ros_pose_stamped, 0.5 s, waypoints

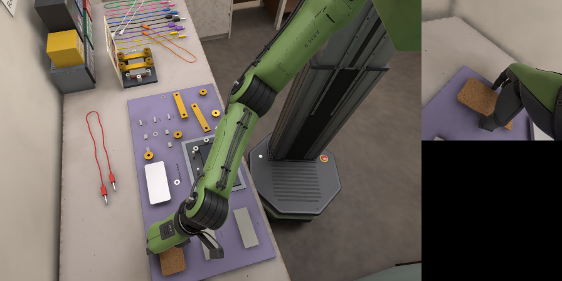R 516 -562 26, 0 -1 -100, 30 -96 1, 44, tips 15 5 125, 15 86 125, 7 43 74, -10 40 66. Base. Camera 612 -457 728, -51 -1 -86, -3 100 1
pose: {position: {x: 0.5158, y: -0.5617, z: 0.0264}, orientation: {x: 0.989, y: 0.149, z: 0.001, w: 0.003}}
gripper: {position: 0.0444}
thumb: {thumb_x: 0.0147, thumb_y: 0.0053, thumb_z: 0.1245}
index: {index_x: 0.0151, index_y: 0.0862, index_z: 0.1252}
middle: {middle_x: 0.0065, middle_y: 0.0433, middle_z: 0.0741}
ring: {ring_x: -0.0097, ring_y: 0.0399, ring_z: 0.0660}
base: {forward: 0.0000, left: 0.0000, turn_left: 0.000}

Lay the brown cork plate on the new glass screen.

pose: {position: {x: 0.5157, y: -0.5618, z: 0.0265}, orientation: {x: 0.989, y: 0.149, z: 0.001, w: 0.003}}
gripper: {position: 0.0223}
thumb: {thumb_x: 0.0156, thumb_y: 0.0160, thumb_z: 0.1245}
index: {index_x: 0.0160, index_y: 0.0727, index_z: 0.1253}
middle: {middle_x: 0.0065, middle_y: 0.0433, middle_z: 0.0711}
ring: {ring_x: -0.0097, ring_y: 0.0399, ring_z: 0.0640}
